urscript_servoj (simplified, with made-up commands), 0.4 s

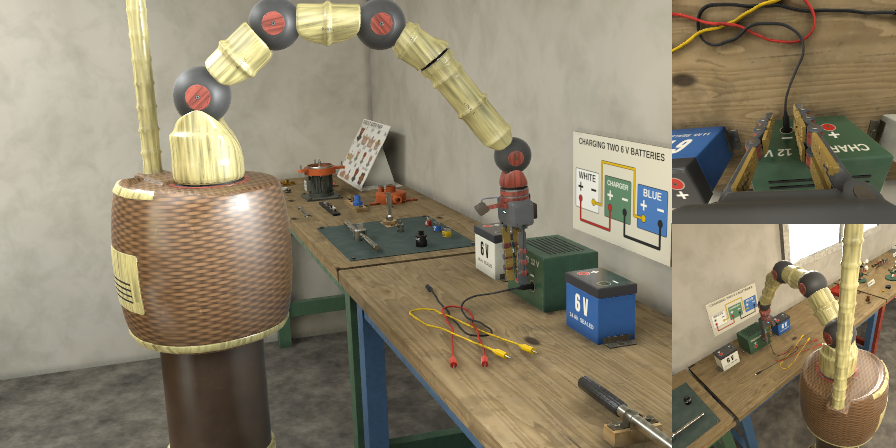R joints 32 50 33 60 2 35 -13, 626 -368 87, 4 0 -100, 36 93 1, 31. Torso joints 429. Base. Camera -697 -1695 643, 52 83 -22, 84 -54 -6
servoj([0.5631, 0.8672, 0.5793, 1.0393, 0.0358, 0.6102, -0.2249])
rq_move(194)
set_torso([0.429])
set_base([0.000, 0.000, 0.0000])

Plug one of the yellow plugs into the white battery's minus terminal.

servoj([0.6216, 0.7656, 0.6118, 1.1325, 0.0107, 0.5958, -0.0187])
